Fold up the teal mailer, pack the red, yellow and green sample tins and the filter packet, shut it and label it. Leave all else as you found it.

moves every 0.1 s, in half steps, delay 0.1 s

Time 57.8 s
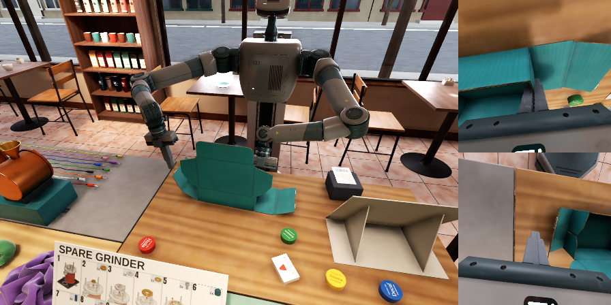C533 R431665471517598496595482474000e390594553 L524682441486584448596500473002e614603459

R557524487
R571484480
R577460479
R577440479
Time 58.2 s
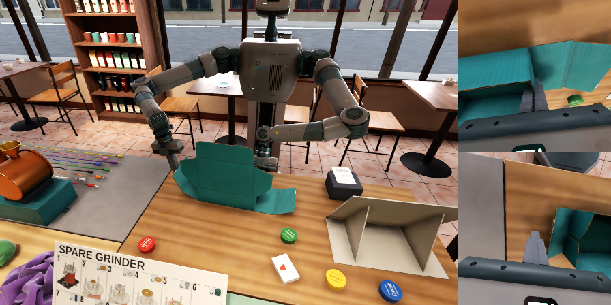C533 R438672469517598496595482474000e392599549 L524682441486584448596500473002e614603459

R576434481
R574436482
R578446481
R581458478
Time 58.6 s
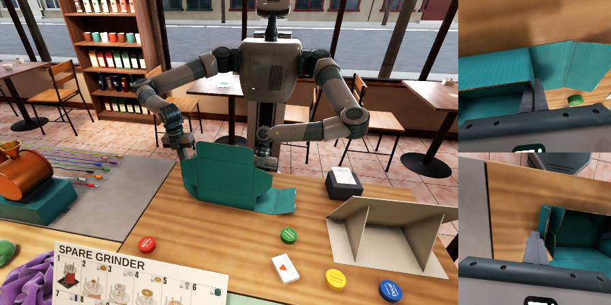C533 R451662465517598495595483473000e395597541 L524682441486584448596500473002e614603459

R587470477
R583486478e537500440
R573498480
R551504488
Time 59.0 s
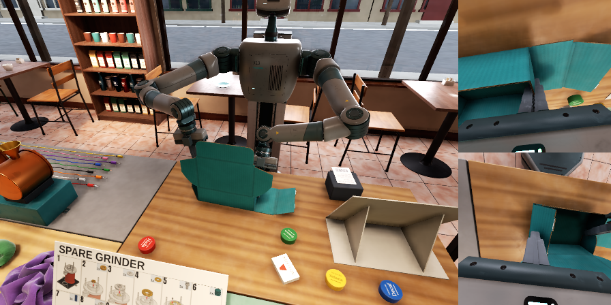C533 R465656461517599495595483473000e401597530 L524682441485584448596500473002e614603459

hold
hold
hold
hold
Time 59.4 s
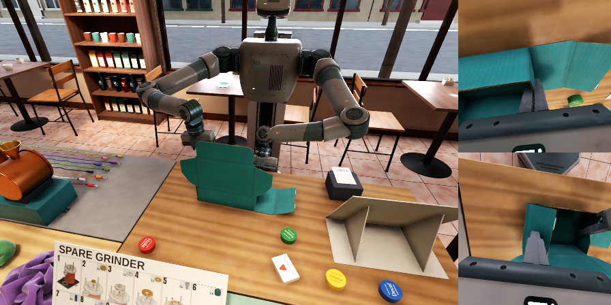C533 R471657460517599495595483473000e404597526 L524682441486584448596500473002e614603459

R494508503494502522500
R489516504488502541526
R489522506477502541500
R493526505473502528540
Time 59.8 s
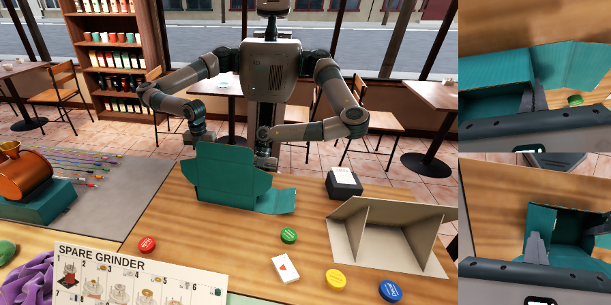C533 R470658460507599492596491473000e405597524 L524682441486584448596500473002e614603459

R496528509469502516530
R502530508467500510528
R507530507469500508500
R513532506473500507500
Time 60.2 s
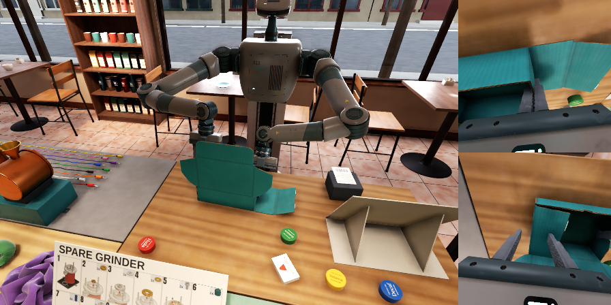C533 R469663461493596474596500473068e405600526 L524682441486584448596500473002e614603459

R517534503475500507500
R519534502477498509493
R515534503479498506500
R509534506483500505484
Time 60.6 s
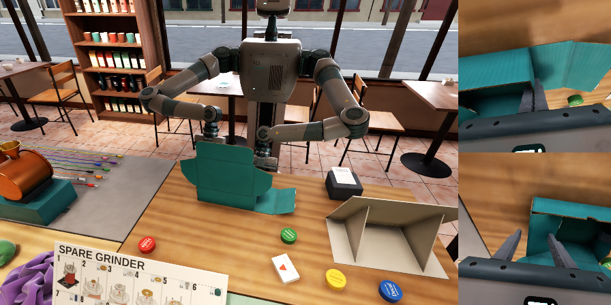C533 R472669461489591459596499473068e405606529 L524682441486584448596500473002e614603459

R501532506485500505500
R495528507489500504492
R491526508491500504500
R491522508492500502489 L504508499500500500538
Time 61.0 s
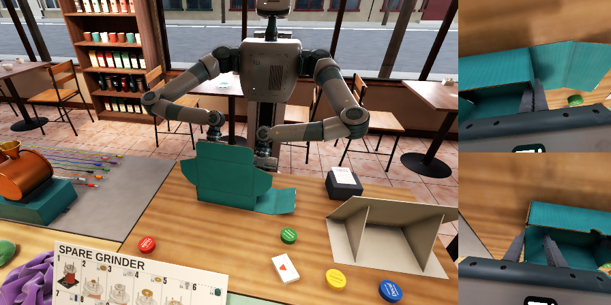C533 R472674462486586450596500473044e405611532 L524682441486584448596500473002e614603459

R489520506
R489516504498500500489
R489512504
R491510504502500502490 L504504499
